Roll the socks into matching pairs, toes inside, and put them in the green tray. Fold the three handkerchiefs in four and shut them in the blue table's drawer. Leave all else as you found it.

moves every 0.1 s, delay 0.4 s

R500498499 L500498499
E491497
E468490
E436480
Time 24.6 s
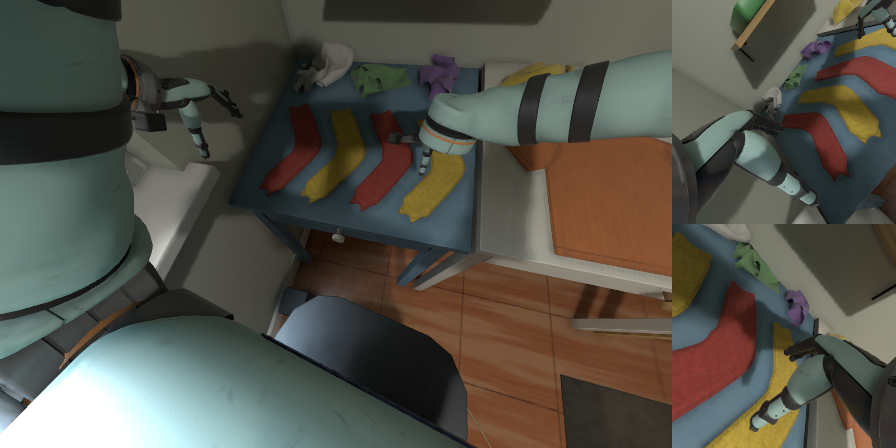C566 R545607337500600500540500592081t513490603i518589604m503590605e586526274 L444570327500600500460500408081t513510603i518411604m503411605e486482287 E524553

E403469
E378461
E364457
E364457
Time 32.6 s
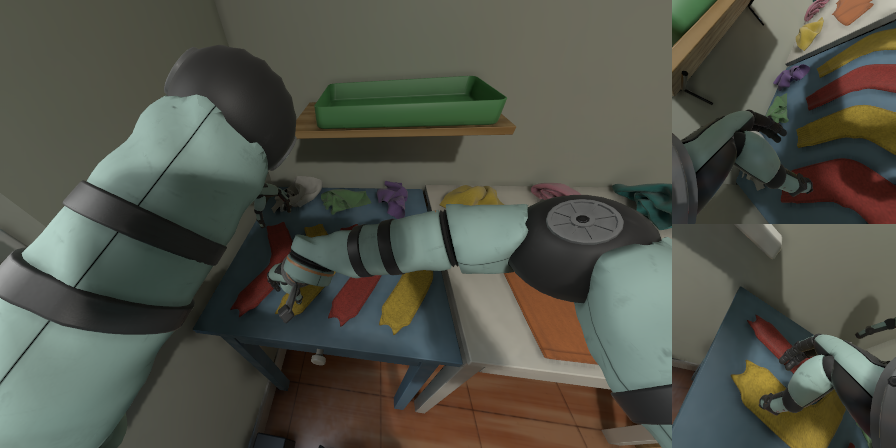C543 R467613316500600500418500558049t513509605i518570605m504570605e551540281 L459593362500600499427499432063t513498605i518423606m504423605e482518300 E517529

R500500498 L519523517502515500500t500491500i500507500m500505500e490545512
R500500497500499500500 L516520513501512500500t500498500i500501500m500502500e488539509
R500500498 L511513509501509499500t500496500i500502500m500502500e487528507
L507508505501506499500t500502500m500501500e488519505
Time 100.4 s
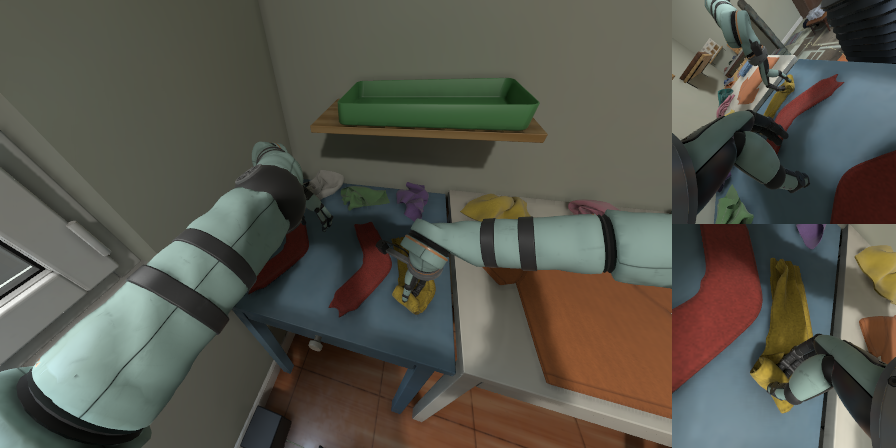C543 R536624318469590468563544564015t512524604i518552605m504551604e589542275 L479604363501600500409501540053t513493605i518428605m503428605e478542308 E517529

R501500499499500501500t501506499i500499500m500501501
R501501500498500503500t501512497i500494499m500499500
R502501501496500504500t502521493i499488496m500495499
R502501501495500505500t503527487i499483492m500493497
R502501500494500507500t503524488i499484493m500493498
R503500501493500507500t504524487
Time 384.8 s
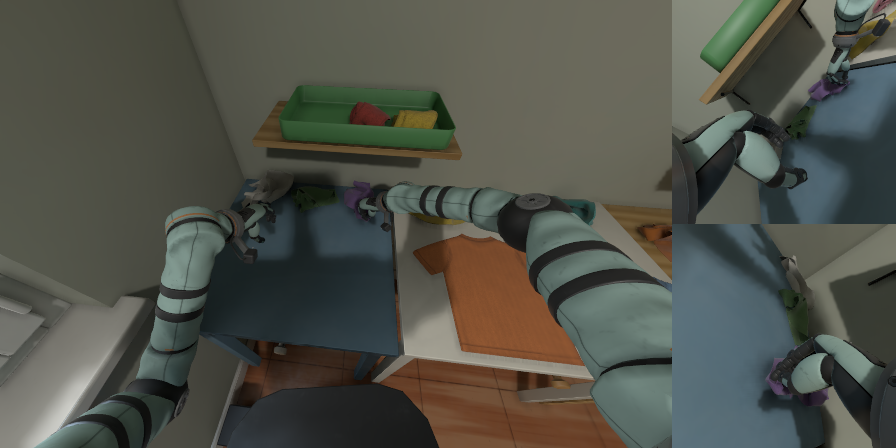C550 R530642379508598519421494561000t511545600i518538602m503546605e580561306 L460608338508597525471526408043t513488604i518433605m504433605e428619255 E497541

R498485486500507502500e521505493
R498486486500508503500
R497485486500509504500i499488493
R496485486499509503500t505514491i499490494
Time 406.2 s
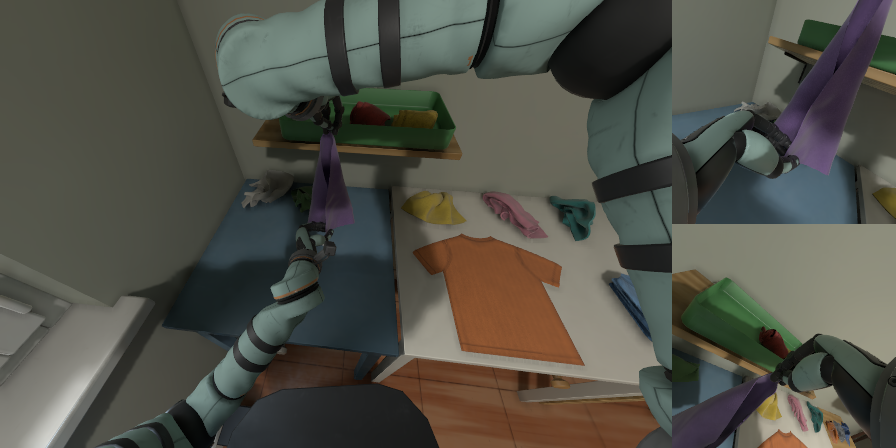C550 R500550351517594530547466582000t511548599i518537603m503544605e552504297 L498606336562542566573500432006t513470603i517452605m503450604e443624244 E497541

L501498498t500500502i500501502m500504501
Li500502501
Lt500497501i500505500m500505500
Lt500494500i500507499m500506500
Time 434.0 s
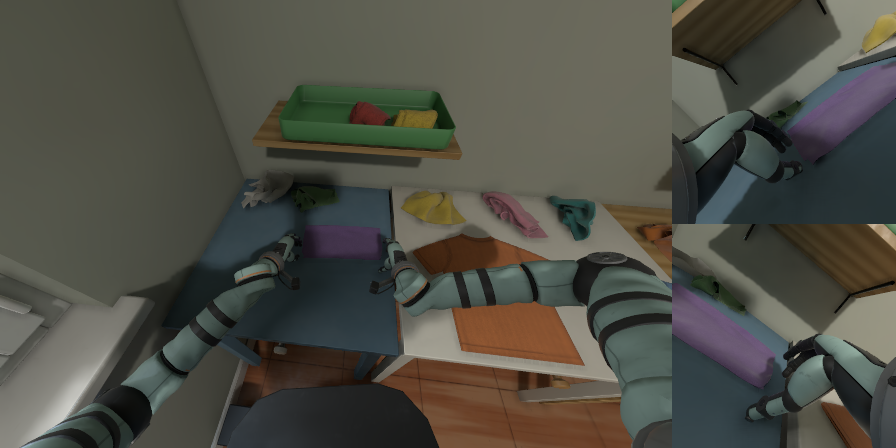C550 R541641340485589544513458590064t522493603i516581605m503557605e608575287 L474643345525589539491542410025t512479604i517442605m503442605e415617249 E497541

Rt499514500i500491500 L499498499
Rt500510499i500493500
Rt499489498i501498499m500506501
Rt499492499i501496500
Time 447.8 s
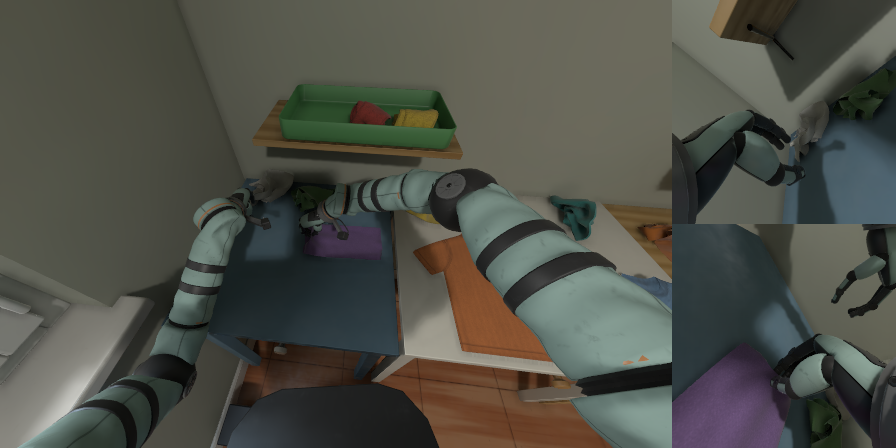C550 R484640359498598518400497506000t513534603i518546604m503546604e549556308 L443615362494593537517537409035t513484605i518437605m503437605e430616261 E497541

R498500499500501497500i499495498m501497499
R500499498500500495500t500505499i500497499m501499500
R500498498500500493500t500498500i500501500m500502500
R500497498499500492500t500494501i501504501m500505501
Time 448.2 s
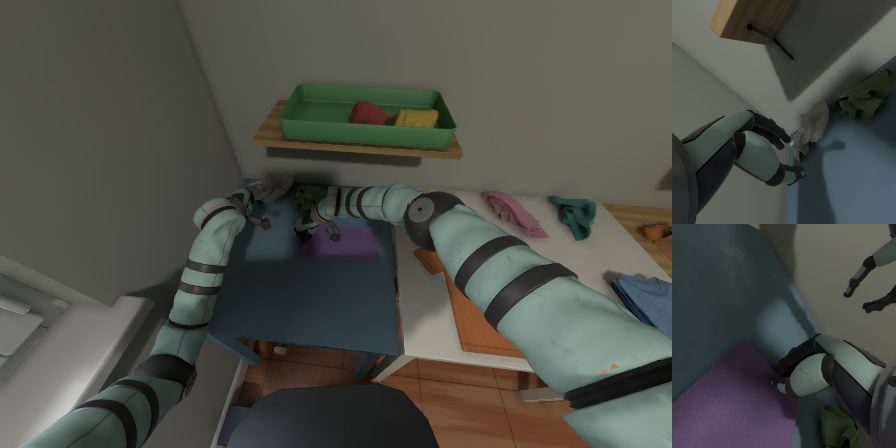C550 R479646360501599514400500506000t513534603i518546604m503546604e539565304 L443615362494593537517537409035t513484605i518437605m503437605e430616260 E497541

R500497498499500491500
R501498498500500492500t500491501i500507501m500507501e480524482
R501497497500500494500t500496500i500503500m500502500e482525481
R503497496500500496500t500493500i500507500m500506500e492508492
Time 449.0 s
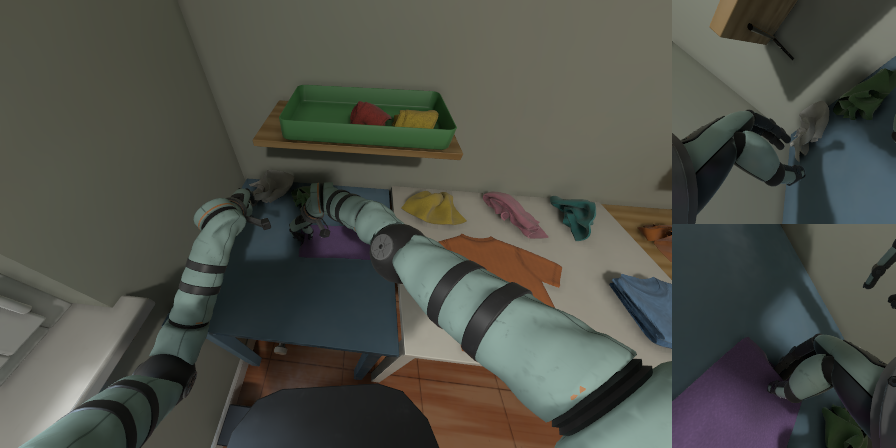C550 R479646360520597512402519506015t513526605i518553605m504553605e527573296 L443615362494593537517537409035t513484605i518437605m503437605e430616261 E497541

R504497497500500502500t500498500i500501500m500501500
R505498497500500503500t500494500i500506500m500506500
R505498497500500503500t500499500i500501500m500501500
R505498497501500503500t500493500i500507500m500507500
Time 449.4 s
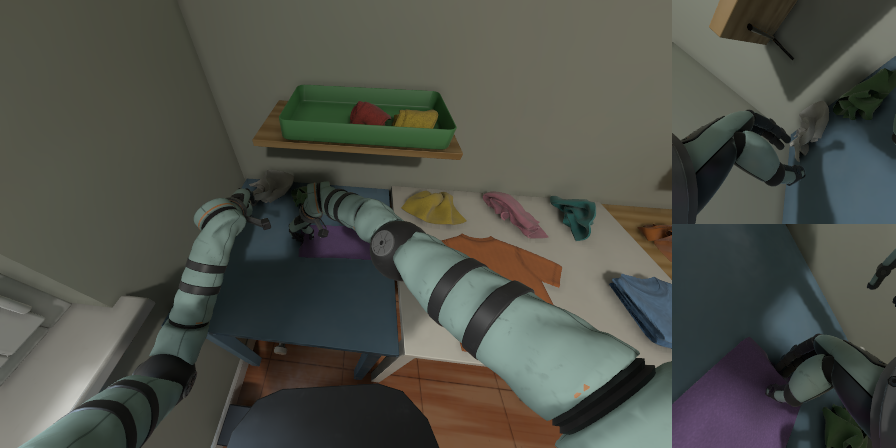C550 R480646360521597512402520507024t513521605i518557605m504557605e530570298 L443615362494593537517537409035t513484605i518437605m503437605e430616261 E497541

R505498498501500504500t500498500i500501500m500501500
R505498497500500504500t500493500i500506500m500506500
R504498497500500503500t500499500i500501500m500501500
R504498498500500502500t500493500i500507500m500507500
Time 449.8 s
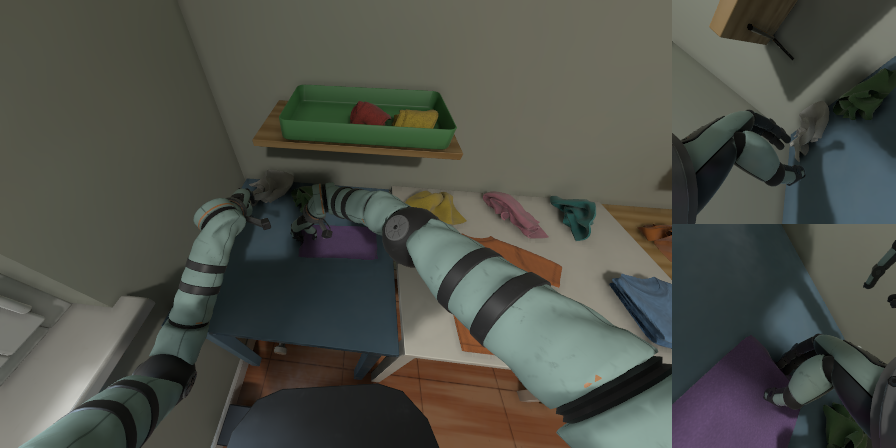C550 R481646360517598513402516507032t513517605i518562605m504562606e535565302 L443615362494593537517537409035t513484605i518437605m503437605e430616261 E497541

R504498498500500502500t500499500i500501500m500501500
R503498498500500502500t500493500i500506500m500506500
Rt500493500i500507500m500507500
hold
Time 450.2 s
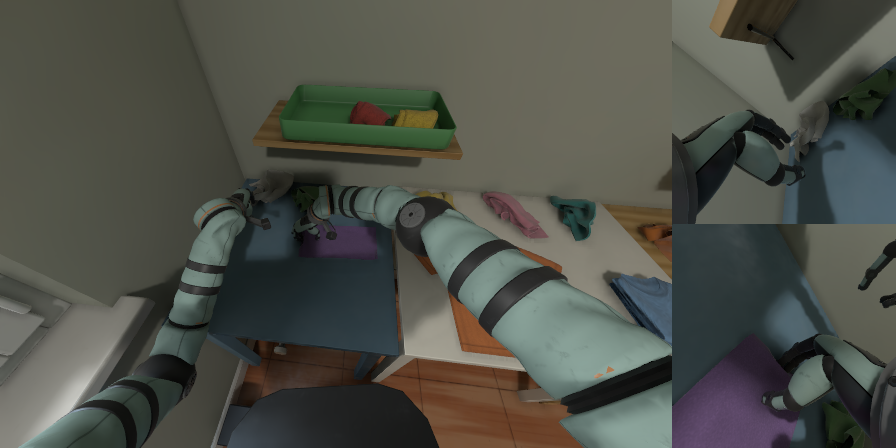C550 R482646360512598513401511507041t512512605i518566606m503566606e539564304 L443615362494593537517537409035t513484605i518437605m503437605e430616261 E497541

hold
hold
hold
hold
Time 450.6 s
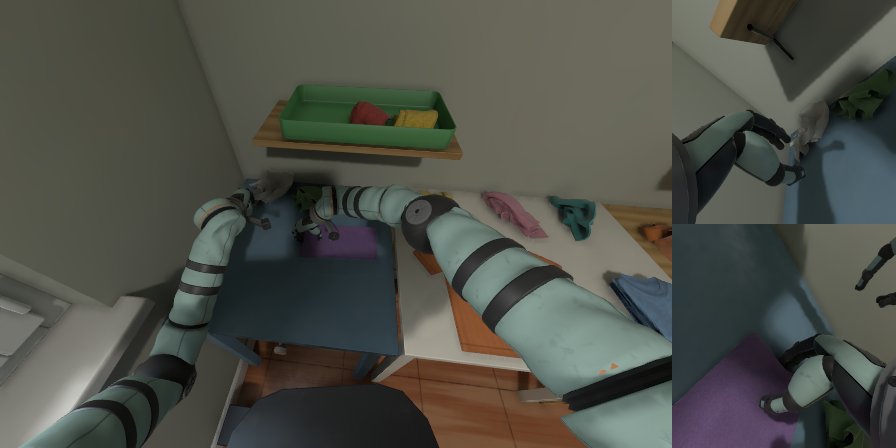C550 R483646359510599513401509507055t512506605i518573606m503573606e540564304 L443615362494593537517537409035t513484605i518437605m503437605e430616261 E497541

R502498498
R502499498500500501500
R501499498500500503500
R501500498500500504500
R502501498501500505500
R502501499501500506500
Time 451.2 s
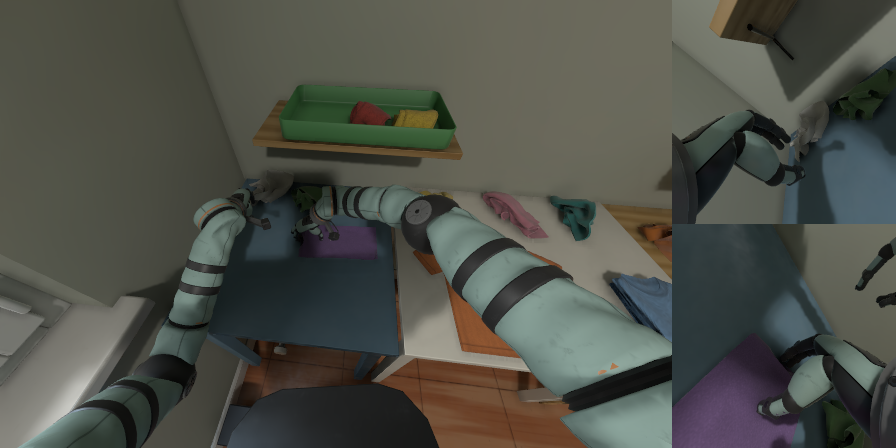C550 R483646359510599513401509507060t512503605i518576606m503576606e540564305 L443615362494593537517537409035t513484605i518437605m503437605e430616261 E497541

R502501498500500505500
R502501498500500503500
hold
hold
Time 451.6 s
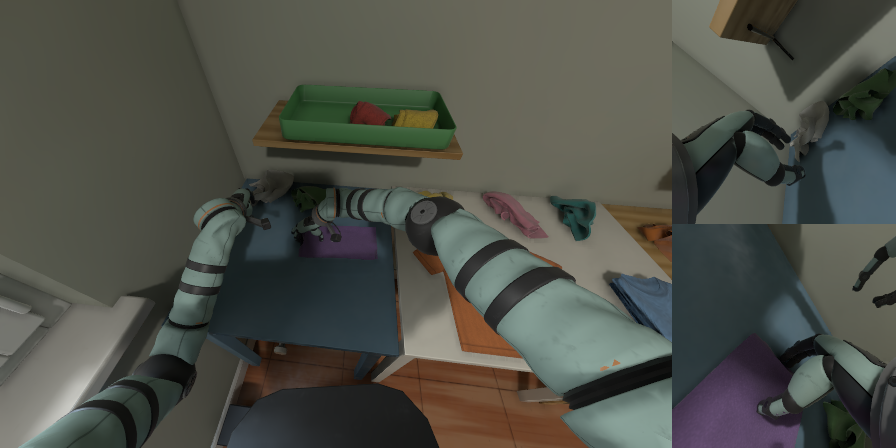C550 R483647359503599514400503507060t512503605i518576606m503576606e544566305 L443615362494593537517537409035t513484605i518437605m503437605e430616261 E497541

Rt501500500i500501500
Rt501504500i500498500m500499500
Rt501509500i500495500m500497499
R502500498t501513500i500492500m500495499
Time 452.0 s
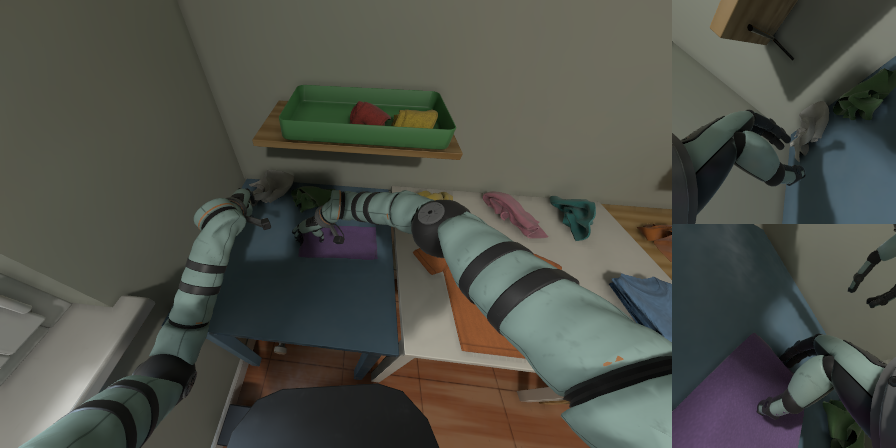C550 R483648360500599513400499507060t512503605i518576606m503576606e545567305 L443615362494593537517537409035t513484605i518437605m503437605e430616261 E497541

Rt501511500
R501501498t501498500i500500499m500500501
R501501499t501496500i500501500m500500501
R502501498t501495500
R503501498500500500500t501498500i500498500m500497500
Rt501504500i500496500m500499500
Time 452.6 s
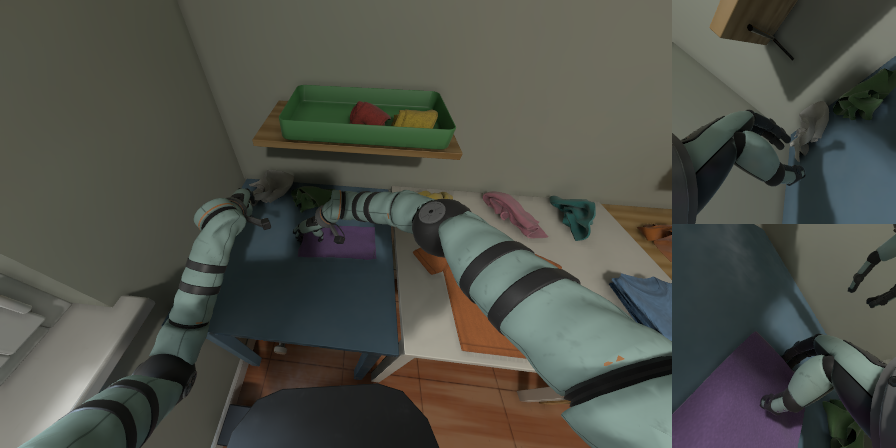C550 R483647360500599514400499507047t512511605i518570606m503571605e545567305 L443615362494593537517537409035t513484605i518437605m503437605e430616261 E497541

Rt501510499i500493499m500498499
R503501498t502515498i500490499m500496499
Rt502515498i500490499m500495499
Rt502512499i500491500m500495500
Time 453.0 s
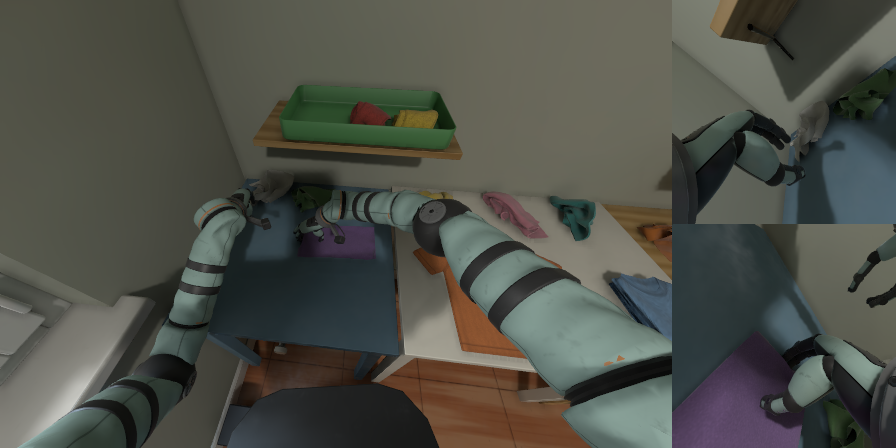C550 R483647360500599513400499507050t512509604i518572605m503571606e546567306 L443615362494593537517537409035t513484605i518437605m503437605e430616261 E497541

R502501498500500499500t501506500m500496500
Rt500501500i500495500m500497500
Rt500498501i500496500m500498500
Rt499496501i500497500
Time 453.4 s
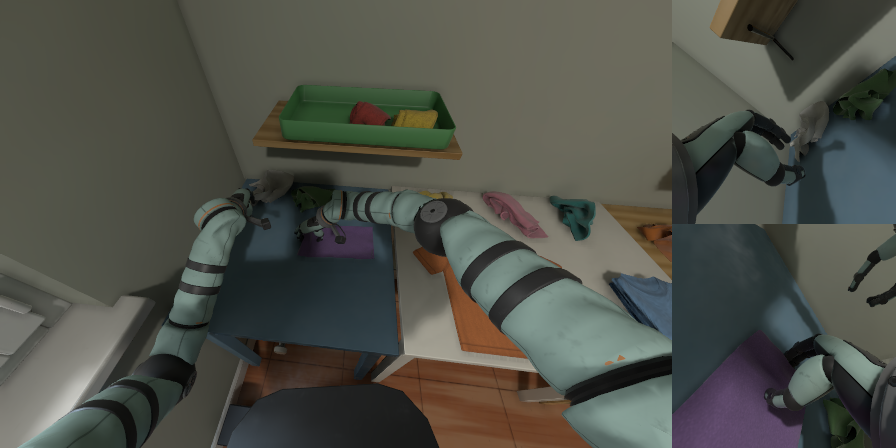C550 R484648360500599513400499507031t513522603i518564604m503567605e546567306 L443615362494593537517537409035t513484605i518437605m503437605e430616261 E497541

Rt499494501i500498500m500499500
R503501499t499493501i500499500
Ri500498501m500498501
hold
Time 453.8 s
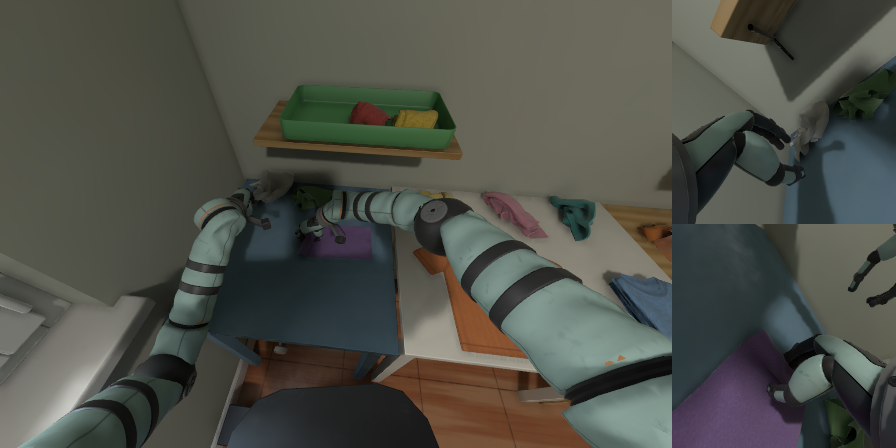C550 R484647360500599513400499507026t514524603i517563605m504563605e546566306 L443615362494593537517537409035t513484605i518437605m503437605e430616261 E497541

R503502498i500497500
Rt501504499m500499499
Rt501509499i500493499m500498499
Rt501511498i500492499m500497499
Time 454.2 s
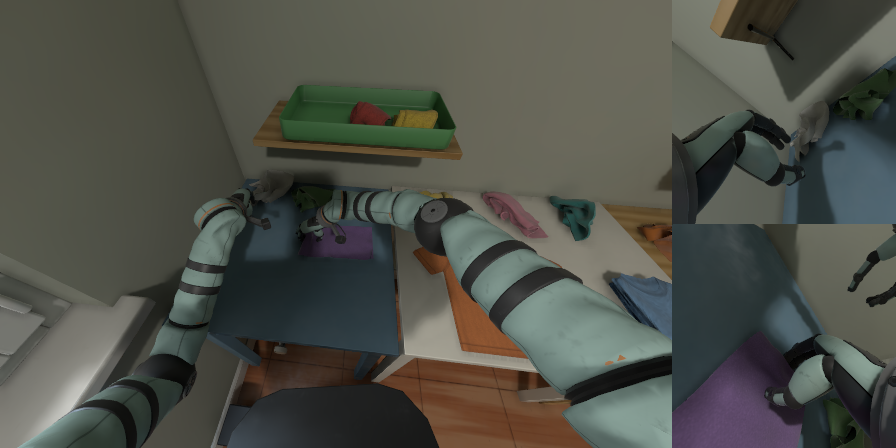C550 R484647360500599513400499507032t512518604i517563606m504562605e546566306 L443615362494593537517537409035t513484605i518437605m503437605e430616261 E497541

Rt501509498
Rt500504499
Rt499491502i501499500m500502501
Rt499490502i501498500m500502501
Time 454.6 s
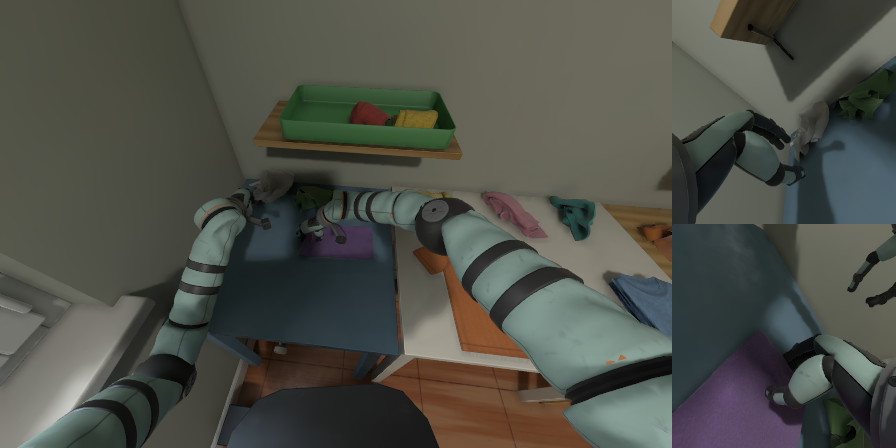C550 R484647360500599513400499507025t513524603i517563606m504560605e547566306 L443615362494593537517537409035t513484605i518437605m503437605e430616261 E497541

hold
Rt500498501i500497500m500499500
Rt500504500
Rt501509498i500494499m500497499
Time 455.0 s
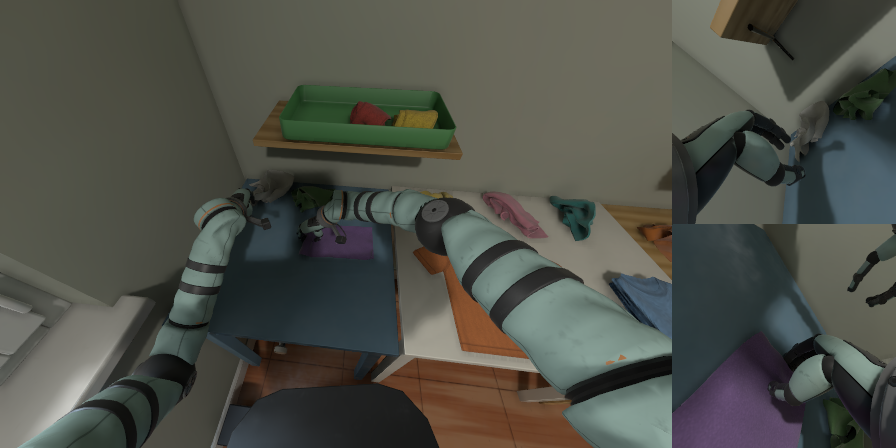C550 R484647360500599513400499507024t513524604i517561605m504559605e547566306 L443615362494593537517537409035t513484605i518437605m503437605e430616261 E497541

Rt501514496i500490498m500495498
Rt501513497
R502502499500500498500t501508498m500497499
Ri500495499m500498500
R502501498t500503499i500495499m500498500
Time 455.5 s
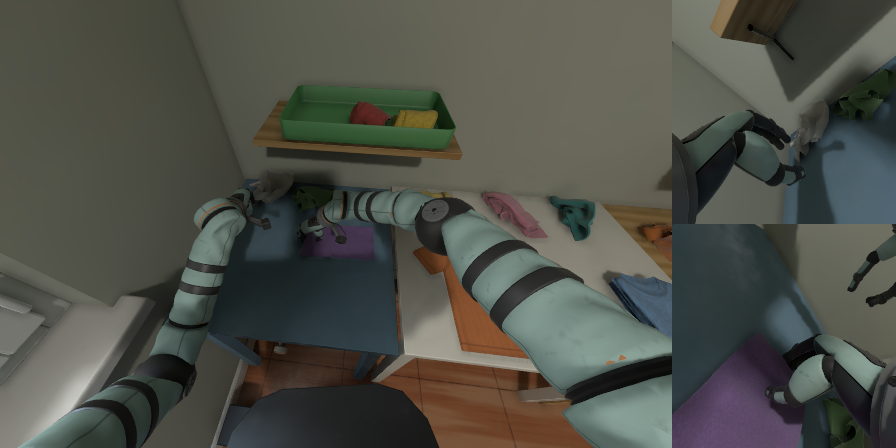C550 R484647360500599514400499507023t513525604i517561605m504558605e547566306 L443615362494593537517537409035t513484605i518437605m503437605e430616261 E497541

Rm500498500
Rm500498500
R501500498t500503500i500495500m500498500
hold
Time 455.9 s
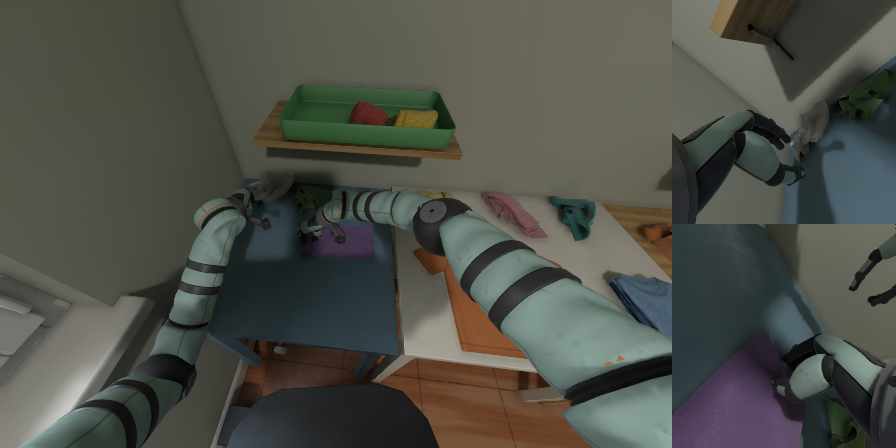C550 R484648360501599513400500507007t514535601i517554604m504554604e546566306 L443615362494593537517537409035t513484605i518437605m503437605e430616261 E497541

Ri500495499m500498500
R501501499500500499500t501504499i500495499m500497500
Ri500494499
Rt501505499
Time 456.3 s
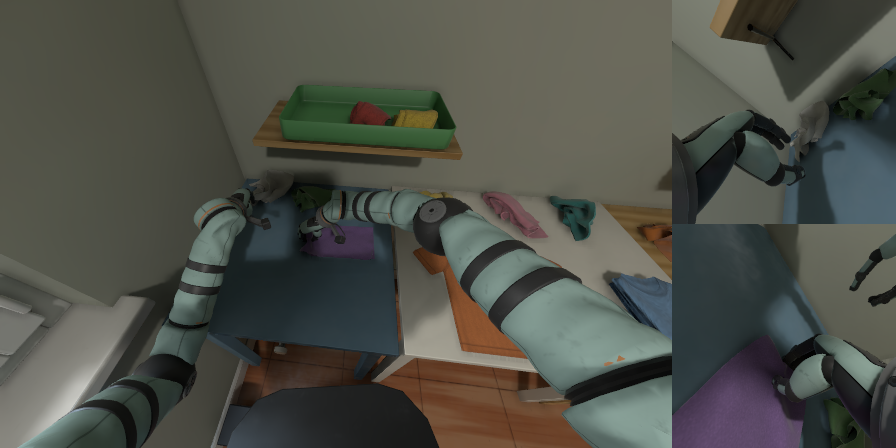C550 R484648359501599513400500507004t513536601i517552604m504552604e546566306 L443615362494593537517537409035t513484605i518437605m503437605e430616261 E497541

R501501498t501505498m500498499
Rt501506498i500494498
Rm500497500
Rm500498500
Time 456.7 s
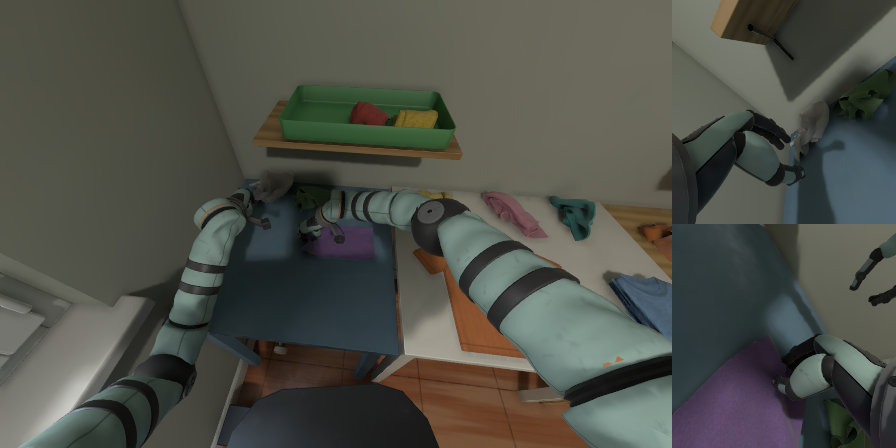C550 R484648360502599513400501507002t513536602i518551605m504550604e545566306 L443615362494593537517537409035t513484605i518437605m503437605e430616261 E497541

hold
Ri499494498m500498499
Rt502506498
hold
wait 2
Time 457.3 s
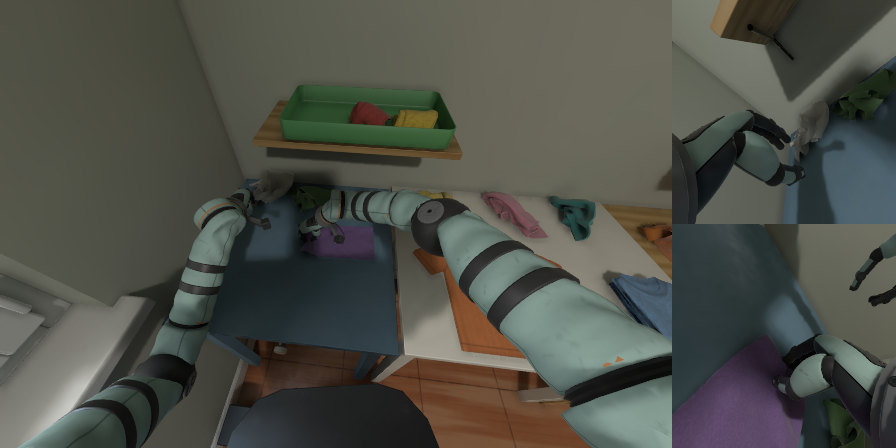C550 R484648360502599513400501507001t512536602i517550604m504549604e545566306 L443615362494593537517537409035t513484605i518437605m503437605e430616261 E497541

R502498499
R502495498
R503491498501500501500
R503487498t501504499i500496500
R503486498500500502500t501500500i500499500m500499500
R504486498500500503500t501499500i501500500m500500501
R505487498500500503500t501500500
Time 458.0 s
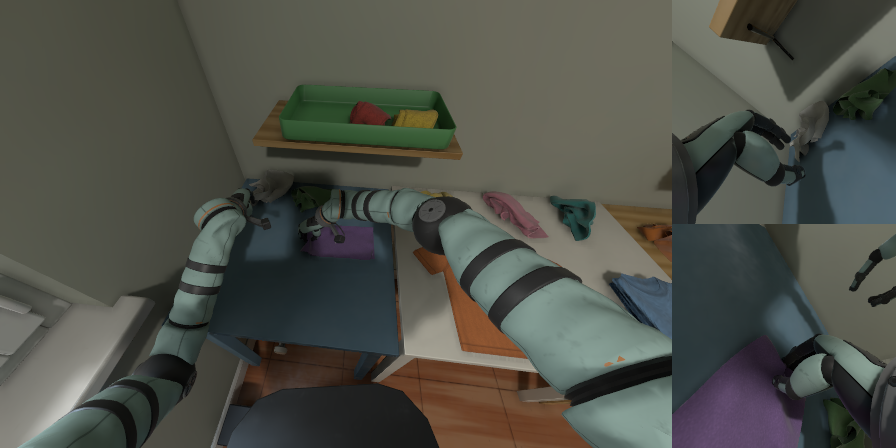C550 R484647359502599513400501507000t513536602i517549604m504549604e547564306 L443615362494593537517537409035t513484605i518437605m503437605e430616261 E497541

R506488498500500503500
R507488498500500503500m500499499
R508487499500500504500
R508488499500499504500
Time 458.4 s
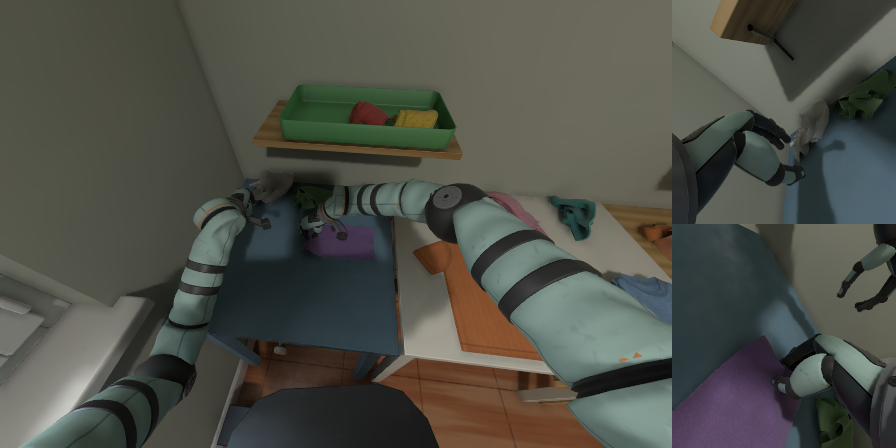C550 R485641359498599514400497507001t513535602i518549604m504549605e552559308 L443615362494593537517537409035t513484605i518437605m503437605e430616261 E497541

R508490498500499503500i499499500
R506492498500500502500
R504494499500500502500
hold
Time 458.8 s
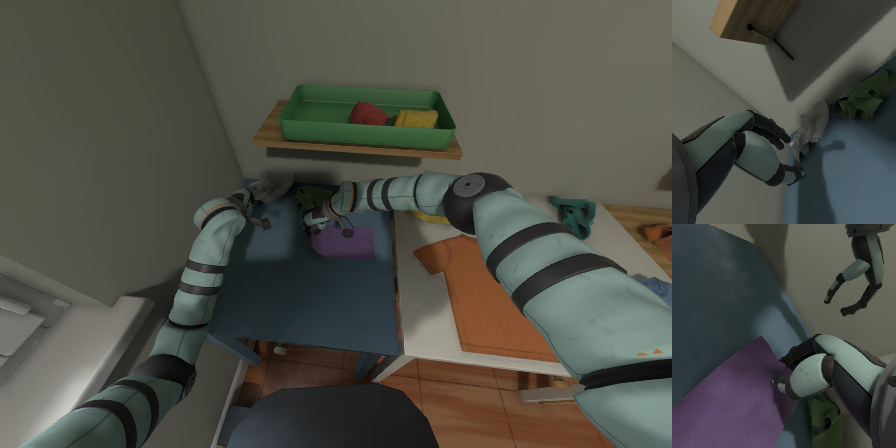C550 R488637359493599514401492507001t513535603i518549604m504548604e558556309 L443615362494593537517537409035t513484605i518437605m503437605e430616261 E497541

hold
hold
R503496498
R505494498500500501500
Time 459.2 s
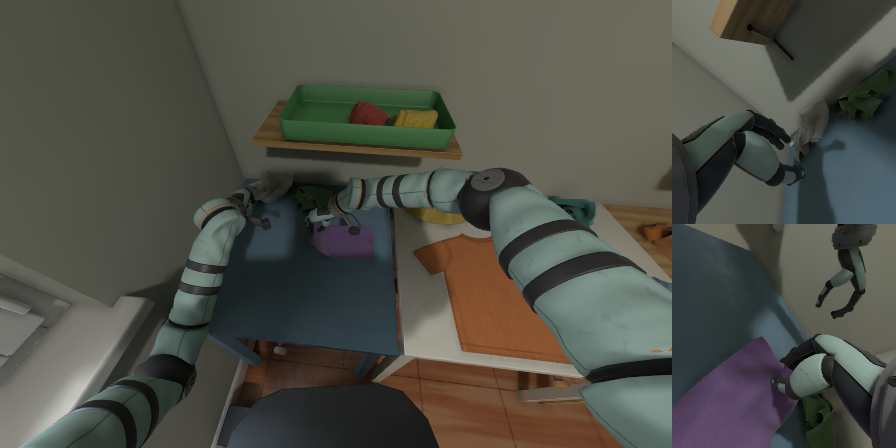C550 R490634359490598514401489506001t513535603i517549604m504548604e561555309 L443615362494593537517537409035t513484605i518437605m503437605e430616261 E497541

R508491498499501503500
R511489499499501504500
R514489499499500505500
R515489498499500505500
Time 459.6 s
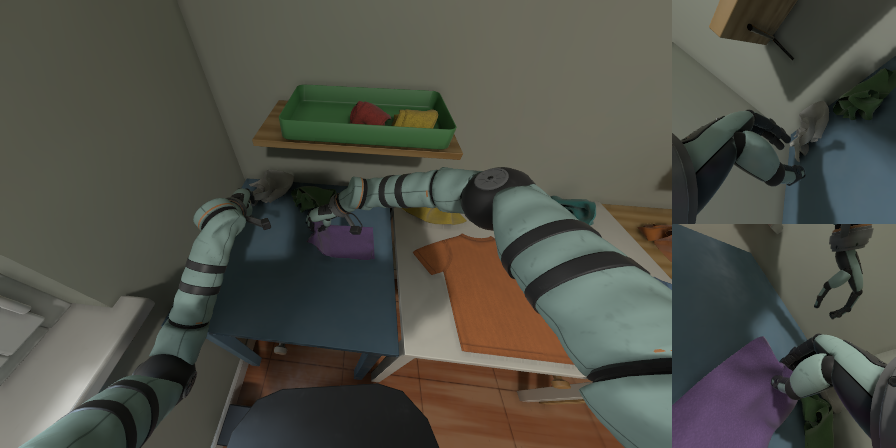C550 R491633359490598514401489506001t513535603i517549604m504548604e562555309 L443615362494593537517537409035t513484605i518437605m503437605e430616260 E497541

R515491498499500505500
R514493498499500505500
R514496498499500505500
R514498498499500505500
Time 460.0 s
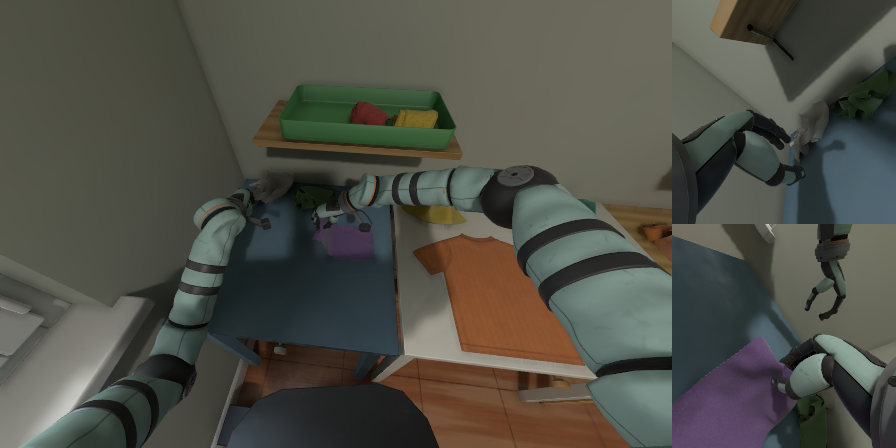C550 R496629359483598513402482508001t513535603i517549604m504548604e571554309 L443615362494593537517537409035t513484605i518437605m503437605e430616261 E497541

R514499498499501504500
R514499499499501504500
R514500498499500504500
R514501498499500504500
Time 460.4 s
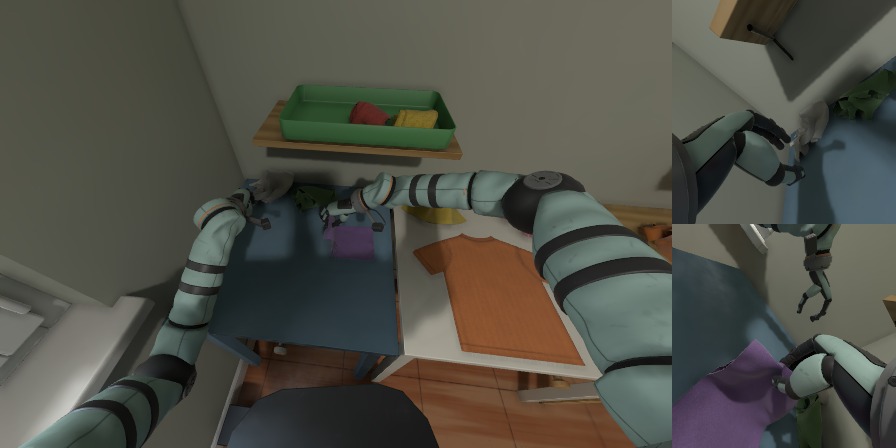C550 R502627358476596512404475508001t513535603i517549604m504548604e579556307 L443615362494593537517537409035t513484605i518437605m503437605e430616261 E497541

R513501498499500504500
R514501498499500504500
R513500499499500504500
R513501499499500504500
